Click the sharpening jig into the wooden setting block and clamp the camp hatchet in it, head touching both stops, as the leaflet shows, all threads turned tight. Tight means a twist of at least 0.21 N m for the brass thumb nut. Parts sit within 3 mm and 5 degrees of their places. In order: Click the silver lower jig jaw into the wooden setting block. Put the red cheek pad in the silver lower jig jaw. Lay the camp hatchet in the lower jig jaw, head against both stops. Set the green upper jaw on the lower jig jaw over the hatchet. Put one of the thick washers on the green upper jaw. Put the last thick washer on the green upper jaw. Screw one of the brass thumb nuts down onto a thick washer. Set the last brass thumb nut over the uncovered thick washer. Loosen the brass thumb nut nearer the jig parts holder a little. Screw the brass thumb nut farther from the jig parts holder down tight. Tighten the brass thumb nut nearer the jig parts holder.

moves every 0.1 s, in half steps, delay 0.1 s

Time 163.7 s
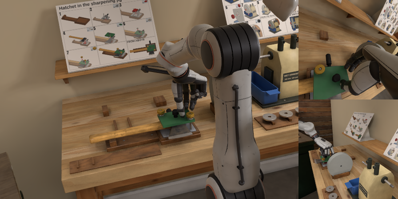C526 R517659545500600499544501590039t524538676i533598678m509598678r486557594l470555584e534560420

R522498461t497496501
hold
hold
R500500500
R501500498500496500500t500503500i500497500m500497500
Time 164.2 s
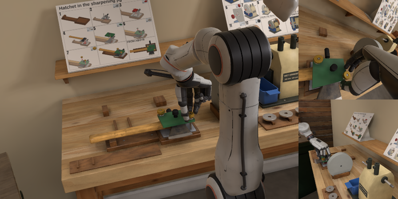C526 R520659538500600500544500590042t521535677i533598678m509598678r486557594l470555584e536560412

R501498498500484500500t500505499i500497499m500498499
R501498498498470499500t501514497i499493498m499494498r500500497l500500497
R500498500500462500500t500503500i500498500m500499500r499500500l501500500
R500498500500460500500t500507498i500496499m500496499r500500498l500500498
R501498498501460502500t499495501i501502501m500501501r500500502l500500502
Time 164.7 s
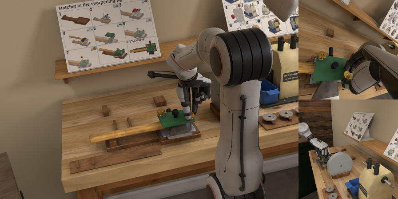C526 R520659537501600499526501597028t522543675i533592677m509593677r486557592l470556583e536560410

R501498498501462502500t499494501m500501501
R502498501501462502500t499493502
R500498500499462502500t500498500
R500498500499462502500
R500498500499462502500
